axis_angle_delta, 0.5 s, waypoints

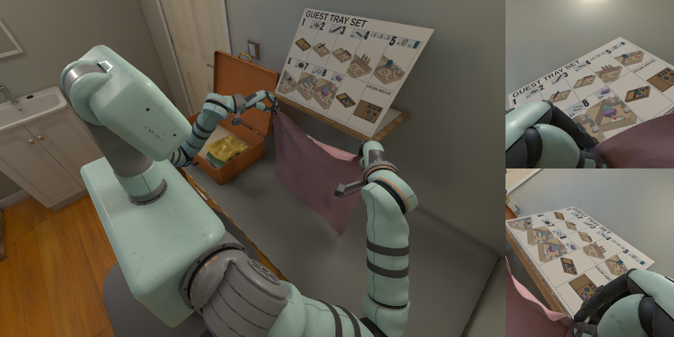R 485 -167 402, 52 37 -77, 63 44 64, 0, tips 14 37 102, 19 48 105, 4 44 104. L 486 160 401, 61 -39 -69, -73 6 -68, 0, tips 11 -33 106, 18 -43 106, 6 -42 106. Base. Camera 3 -339 836, 41 56 -72, 76 -64 -7

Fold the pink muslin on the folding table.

right position: 0.0 0.0 0.0; thumb: 0.0 1.2 -0.5; index: -0.2 -1.2 -0.5; middle: 0.0 -0.4 -0.2
left position: 0.0 0.0 0.0; thumb: 0.4 -2.6 -1.0; index: -0.1 1.6 -0.7; middle: -0.2 0.9 -0.5
